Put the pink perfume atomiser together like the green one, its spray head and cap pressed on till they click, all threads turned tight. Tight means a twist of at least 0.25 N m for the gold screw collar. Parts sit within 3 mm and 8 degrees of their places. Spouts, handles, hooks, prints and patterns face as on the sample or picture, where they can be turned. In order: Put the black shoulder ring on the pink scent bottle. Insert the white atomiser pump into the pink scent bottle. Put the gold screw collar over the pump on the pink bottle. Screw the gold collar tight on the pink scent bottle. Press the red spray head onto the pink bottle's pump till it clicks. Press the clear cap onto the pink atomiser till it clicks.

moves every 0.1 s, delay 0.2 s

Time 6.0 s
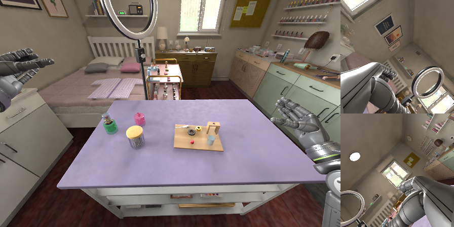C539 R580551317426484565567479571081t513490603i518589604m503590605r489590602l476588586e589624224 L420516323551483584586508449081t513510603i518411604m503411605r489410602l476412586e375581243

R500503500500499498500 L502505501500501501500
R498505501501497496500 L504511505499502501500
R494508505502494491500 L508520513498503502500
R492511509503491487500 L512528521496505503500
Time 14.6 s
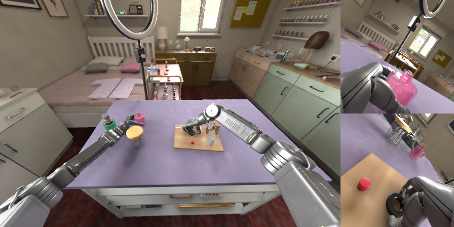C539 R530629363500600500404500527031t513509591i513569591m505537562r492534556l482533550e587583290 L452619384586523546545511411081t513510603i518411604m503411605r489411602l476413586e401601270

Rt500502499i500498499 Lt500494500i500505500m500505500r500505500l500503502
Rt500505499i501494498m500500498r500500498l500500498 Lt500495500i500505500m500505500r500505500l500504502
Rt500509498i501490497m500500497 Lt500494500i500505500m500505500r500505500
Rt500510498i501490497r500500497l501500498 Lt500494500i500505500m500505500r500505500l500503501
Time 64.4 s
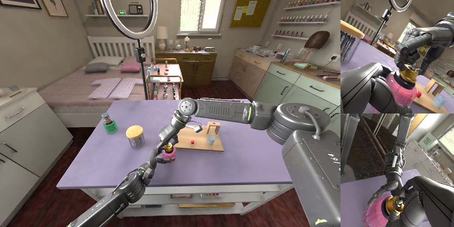C539 R497607324500600500412500453022t514515590i514563592m505537562r491534555l482533550e581552298 L499618324591522534533510406056t513496604i517427605m503427605r489427602l477429592e409623238

R501501498500493500500i501495500
Rt500497500i500499500
R501502498500501500500t500502499i501496498m500500499r500500499l501500499
R501502498500510500500t500508497i501492496m500500497r500500498l501500498
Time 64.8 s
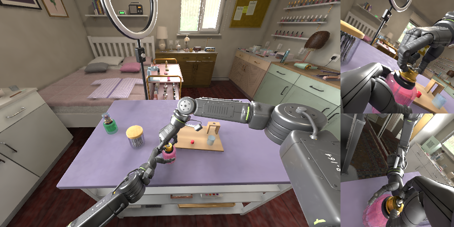C539 R497607324500600500416500446016t514519591i514558592m505537562r491534555l482533550e579553299 L499618324591522534533510406056t513496604i517427605m503427605r489427602l477429592e409623238

R501502498500523500500t501512496i502489495r500500497e505496498
R501501499501536500500m500500497l501500498
R502501499500546500500t501512496i502488495m500500497r500500498l501500498
R502501498500550500500r500500498e508470492
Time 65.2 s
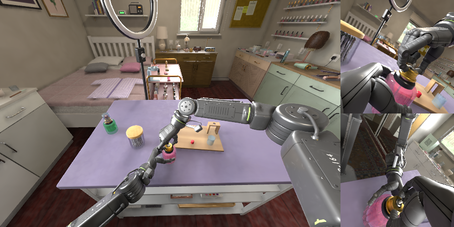C539 R497607324500600500411500454015t513519590i514557591m505537560r492533554l482533549e581553298 L499618324591522534533510406056t513496604i517427605m503427605r489427602l477429592e409623238

R501501498500551501500m500500497r500500498l500500498
R501502496500550501500
R501502495500549500500m500500498r500500498l500500498e484468498
R502502496500550500500t502512495m500500498r500500498
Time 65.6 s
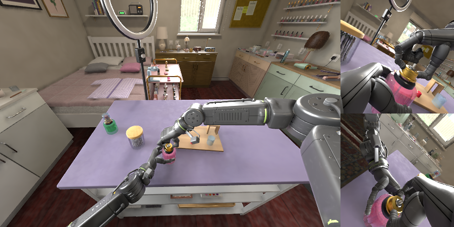C539 R497608324501600500400501507015t513519591i514557591m505537557r492533551l483533546e586541294 L499618325591523534533510406056t513496604i517427605m503427605r489426602l477429592e409623238

R502502498500554500500
R502502499501559501500
R501502499501562501500m500501499r500501499l500501499e470510516
R500502498501563501500e457501516
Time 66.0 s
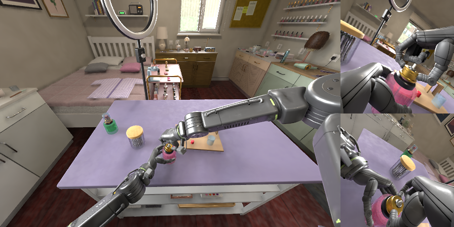C539 R497607324501600500421501561015t514520591i514557591m505537554r492533549l482533545e584532293 L499618324591522534532511406056t512496604i517427605m503427605r489426602l477429592e410623238

R500502497501563500500e442484512 Lr501505499
R501502497500563500500e431473506
R501502496500563499500i502488496r500501499l500501499e423466498
R501502496500563499500e421469491
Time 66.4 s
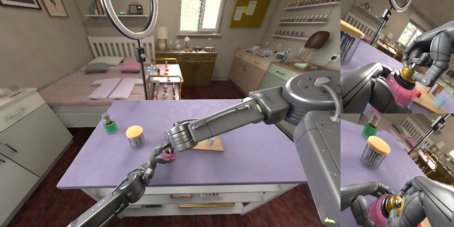C539 R497607324500600500480500598015t514520591i514557591m505538553r492534548l482534544e572531297 L499618324591523534533510406056t512496604i517427605m503427605r489427602l477429592e409623238

R501502496500563499500e434488494
R501502496500560500500e446500496
R501502496500552500500r499501499e456505497
R500502496499540500500e463504495
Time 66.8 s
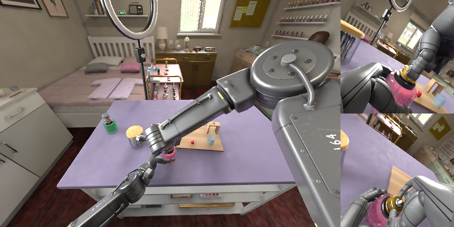C539 R498608324500600501550499587015t514519591i514557591m505538553r492535548l482535543e548519294 L499618325591522534533510406056t512496604i517427605m503427605r489426602l477429592e410623238

R499501496499525500500e476505498
hold
hold
hold
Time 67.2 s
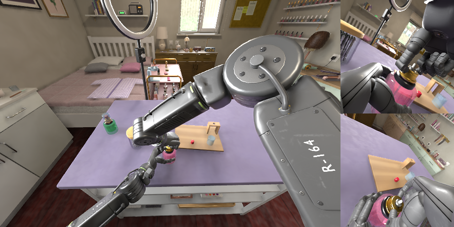C539 R498607324500600501586499552015t514520591i514557591m505538553r491536547l482535543e536518291 L499618325591523534533510406056t512496604i517427605m503427605r489426602l477429592e410623238

hold
R500501497499502500500t501510496i502490497
R501501497499504500500t500504498i501496499e495508503
R501501497t500499500i499500500
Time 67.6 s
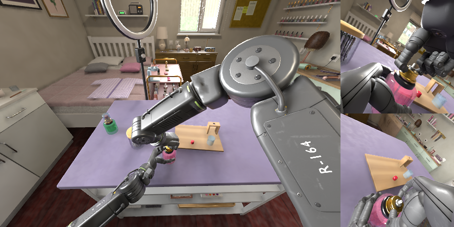C539 R498608324500600501587499549015t514520591i514557591m505538553r491536547l482535543e535518291 L499618325591523534533510406056t512496604i517427605m503427605r489426602l477429592e410623238

R501501497500500501500i499501500
R501501497500492500500t500497500i500502500e505509506
R501501498500482500500t500497500i500503500e514510509
R501501499500466500500t499495500i499504500e529514514
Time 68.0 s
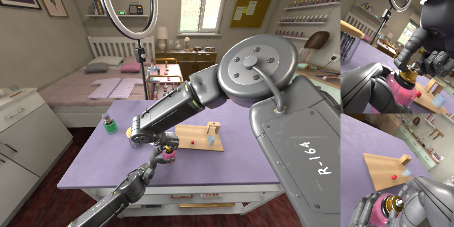C539 R498608324500600500589499546016t514519591i514558591m505538553r491536547l482535543e534518291 L499618324591522534533510406056t512496604i517427605m503427605r489426602l477429592e410623238

R501500499500452500500t499497500i499504500m500500501r500499501l500500501
R501500499500442500500t499499499m500499505r501498503l501498502
R501500498500438500500t500501499m500500505r500499505l501499504
R500500498500436500500m500500505l500499503e561518509
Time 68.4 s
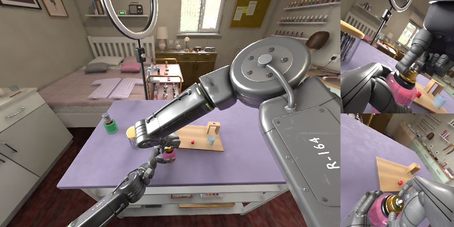C539 R498608324501600500569499572023t514514591i514562591m505538553r491535547l482535543e542519293 L499618325591522534533510406056t513496604i517427605m503427605r489426602l477429592e410623238

R500500498500436501500m500500505r500500502e568525508
R501500499500437501500m500499504r500501503l500500501
R502500499500437501500l501500501
R501501497500438500500r500500502l501500501
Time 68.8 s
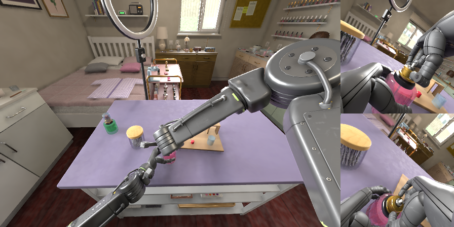C539 R497608324501600500503500600023t514515590i514563591m505537560r491534552l482533547e560521294 L499618325591522534533510406056t513496604i517427605m503427605r489426602l477429592e410623238

R501501496500440500500r500500501l500500501e533514496
R500501496500444501500l500500501e526522500
R500501498500448502500r500500501l500500501e522533505
R499500500500450502500l500500501e519546509
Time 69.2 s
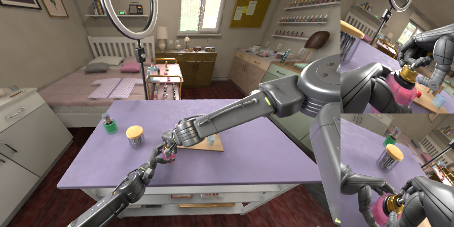C539 R497608324502600500435502576022t514515590i514563591m505536562r492534554l482533548e577524292 L499618324591522534533510406056t513496604i517427605m503427605r489426602l477429592e409623238

R499500501500450502500r500499501l500500501
R500500499500446501500
R501501497500442501500l501500501
R501500496500445501500e479549517
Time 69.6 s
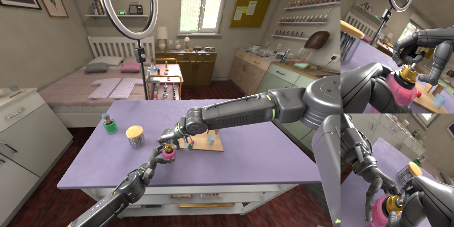C539 R497608324502600500404502527022t514515590i514563591m505536562r492534555l482533549e585535293 L499618324591522534533510406056t513496604i517427605m503427605r489426602l477429592e409623238

R500500496500453502500e472534516
R500500496500469501500e475519512
R500500497500484501500e481509508
hold
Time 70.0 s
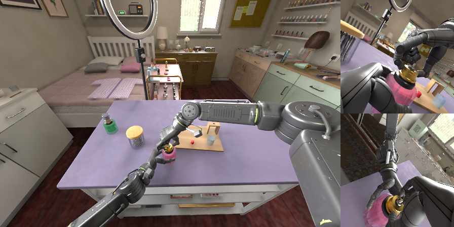C539 R497608324501600500406501466022t514515590i514563591m505536562r492534556l482533550e583551297 L499618324591522534533510406056t513496604i517427605m503427605r489426602l477429592e409623238

hold
hold
hold
R501502498500496499500t500504500i500495500
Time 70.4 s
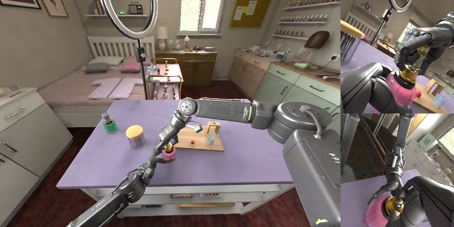C539 R497607324500600500412500453022t514515590i514563591m505536562r492534556l482533550e581551298 L499617324591522534533510406056t513496604i517427605m503427605r489426602l477429592e409623238

R501502498500492499500
R501502498500492499500t500504500
Rt500503500i500495500
R502501498501500500500t500498500i501495500
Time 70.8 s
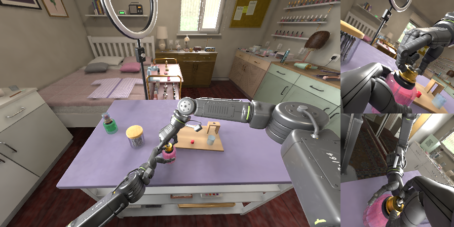C539 R497607324500600500415500448017t514518590i514559591m505536562r492534556l482533550e580552298 L499617324591522534533510406056t513496604i517427605m503427605r489426602l477429592e409623238

R502502498501505500500t500500499i500498499
R502502499501517500500t500506498i501495497m500500498r500500498l500500499
R502501499500530500500t501512497i502492496m500500497l500500498
R501501499500542500500t501512497i502490496r500500497e514487493
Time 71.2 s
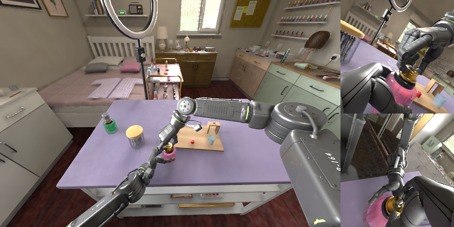C539 R497607324501600500414501449017t514517590i514557591m505536562r492534556l482533550e579552299 L499617324591522534533510406056t513496604i517427605m503427605r489426602l477429592e409623238

R501501498500549501500t502512496i502488495m500500497l501500498
R501501498501551501500r500500498l501500498e504462492
R501501496500551501500m500500497r500500498
R501502495500549500500r500500498l500500498e485460496
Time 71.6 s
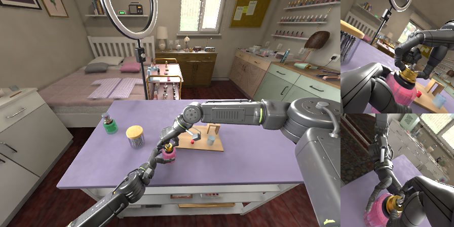C539 R497608324501600500400501494015t513519590i515557591m505536558r492534553l482533547e585547295 L499618325591523534533510406056t513496604i517427605m503427605r489426602l477429592e409623238

R501502496499549500500e486478500
R501502497500552500500m500500498r500500498l500500498
R502502499501557501500
R501502499501561501500e474512515
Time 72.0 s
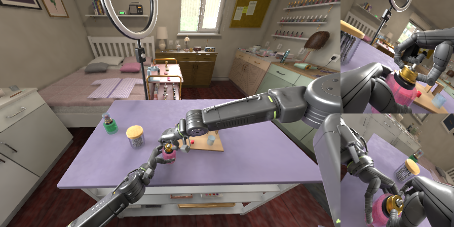C539 R497608324502600500413502549014t514520591i515557591m505536556r492533551l482533545e584532292 L499618324591522534532511406056t512496604i517427605m503427605r489426602l477429592e409623238

R501502498501563501500m500501498r500501498l500501499e463506516
R500502497501563501500e448492514
R501502497501563500500e435479509
R501502497500563499500e424468501
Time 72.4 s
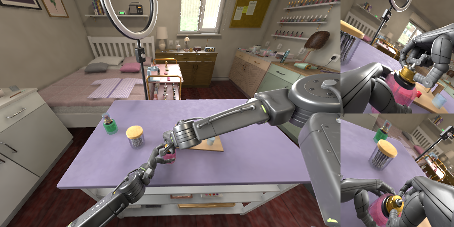C539 R497608324500600499464501593015t514520591i515557591m505537553r492534548l482534544e578533295 L499618324591522534533510406056t512496604i517427605m503427605r489426602l477429592e409623238

R501502497500563499500e421468494
R501502497500563499500e429482493
R501502496500562499500e441498496
R501502496500556499500i501488496r500501499l500501499e451504496
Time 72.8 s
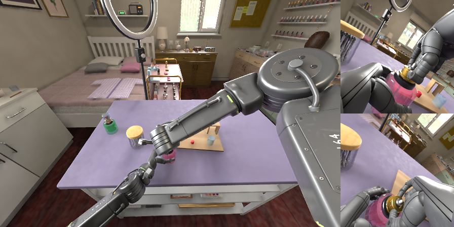C539 R498608324500600500535500594015t514520591i515557591m505537553r492534548l482534543e556523296 L499618325591522534533510406056t512496604i517427605m503427605r489426602l477429592e409623238

R501501496500547500500e458504495
R500501496500531500500e470504496
hold
Rr499501500
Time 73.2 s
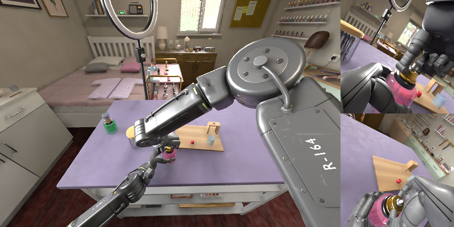C539 R498608324500600501583499556015t514520591i514557591m505537553r492535547l482535543e539519292 L499618325591523534533510406056t512496604i517427605m503427605r489426602l477429592e410623238

hold
hold
R500501497499503500500t501507497i501493498
R500501497499504500500t500501500i500499500e494508503
R501501497t500499500i500501500r501500500
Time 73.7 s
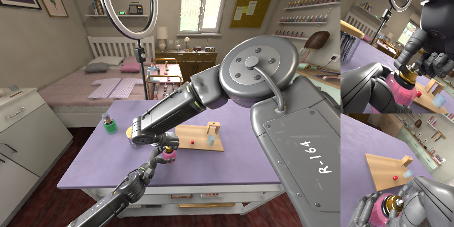C539 R498608324501600501587499549015t514520591i514557591m505537553r491536547l482535543e535518291 L499618325591523534533510406056t512496604i517427605m503427605r489426602l477429592e409623238

R501501497500500500500t500498500i500502500
R501501498500492500500t500497500i500502500e505508506
R501500498500483500500t499497500i499502500e514511510
R501500499500466500500t499496500i499503500e530513514
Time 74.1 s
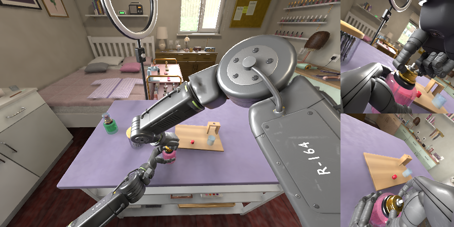C539 R498608324501600500589499546017t514518591i514559591m505537553r492536547l482535543e534518291 L499618325591522534533511406056t512496604i517427605m503427605r489426602l477429592e410623238

R502500499500452500500t499498500i499504500m500499504r499500502l500499501
R501500499500441501500i500503500m500500505r499499503l500498505
R500501498500438501500t500501499m500500505r500497504l500499503e549505506
R500500498500436500500m500500505r500499505l501498503e563521510
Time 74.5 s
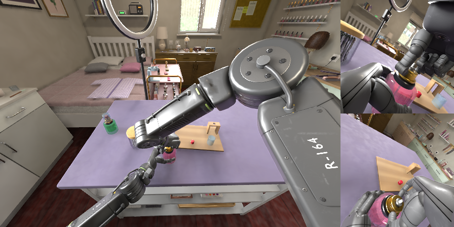C539 R498608324501600500569499572023t514514591i514562592m505537554r492536547l482535543e542519293 L499618325591522534533510406056t513496604i517427605m503427605r489426602l477429592e410623238

R501500498500437500500m500500504l501499504
R502501499500437500500m500500503r500501503
R501501498500437501500m500500502r500500502
R500501497500438501500
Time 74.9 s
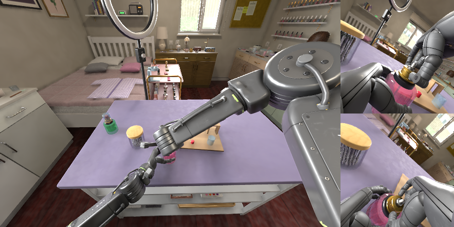C539 R497608324501600500503500600022t514515590i514564592m505537560r492534553l482532547e560521295 L499618325591522534533510406056t513496604i517427605m503427605r489426602l477429592e410623238

R501501497499440501500e532512495
R501501496499445501500r500500501e525519499
R500501498500449501500e521529504
R499500500501452502500e519542508
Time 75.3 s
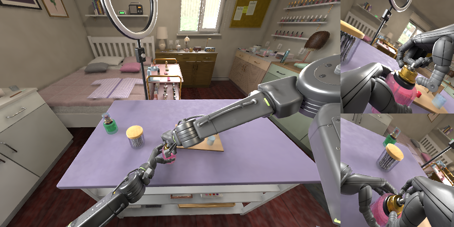C539 R497608324502600499436502577022t514515590i514564592m505537562r492534555l482532550e576525292 L499618324591522534533510406056t513496604i517427605m503427605r489426602l477429592e409623238

R499500500501452502500
R500500499500448501500
R501501497500443501500
R501500496500444501500e481550517
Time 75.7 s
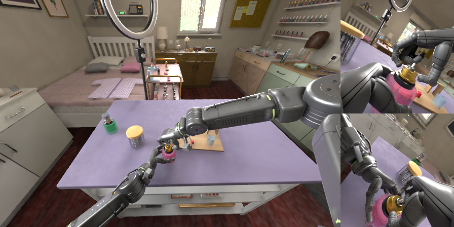C539 R497608324502600500404502529022t514515590i514564592m505537562r492534556l482533550e585534293 L499618325591522534533510406056t513496604i517427605m503427605r489426602l477429592e409623238

R500500496500451501500e473536516
R500500496500466501500e474521513
hold
R501501497500493500500
